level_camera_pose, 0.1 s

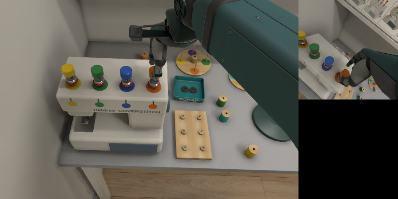R 25 394 366, -14 98 -15, -10 14 99, 27, tips 15 17 125, 15 74 126, 7 43 74. Base. Camera 687, 3 82 57, 100 -4 0
R506598341486598485490514599027t500500500i500500500m500500500 B500500500

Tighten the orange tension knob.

R503598345486598485489514598016t501502500i500501500
